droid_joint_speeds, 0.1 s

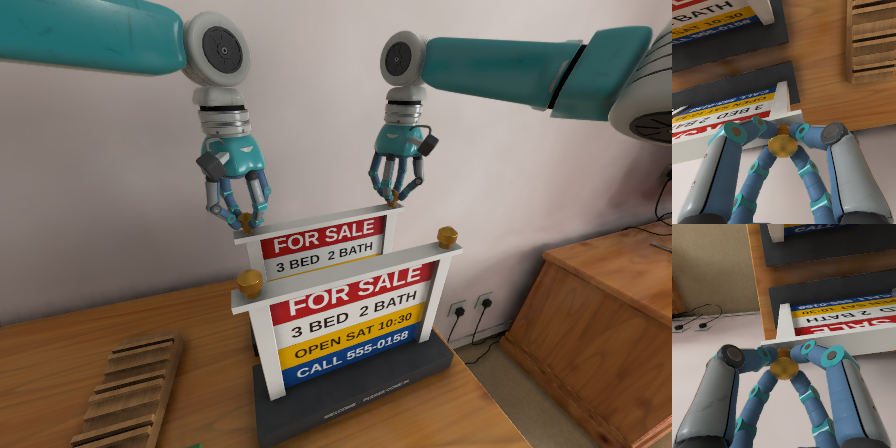R joints 64 31 -45 63 63 -98 -11, 575 -215 268, 0 0 -100, 68 73 1, 21, tips 0 -17 122, 17 0 122, 0 18 122, -17 0 122. L joints 80 21 -73 64 83 -85 9, 526 54 266, 0 0 -100, -66 75 0, 21, tips 0 16 123, 18 0 122, 0 -18 123, -16 0 123. Torso joints 580. Base. Head -12 29. Camera 165 -18 441, 86 -18 -48, -20 -98 0

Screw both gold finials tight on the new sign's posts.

[-0.12, -0.09, 0.24, 0.05, -0.25, -0.13, 1.92, 0.95, 0.000, 0.000, 0.000, 0.000, 0.000, 0.000, 0.000, 0.000, 0.000, 0.000, 0.000, 0.000, 0.01, -0.01, -0.01, -0.02, 0.01, 0.00, -2.00, 0.95, 0.000, -0.010, 0.000, 0.000, 0.000, 0.000, 0.000, 0.000, 0.000, 0.000, 0.000, 0.000, 0.000, 0.000, 0.000, 0.00, 0.00, 0.00]
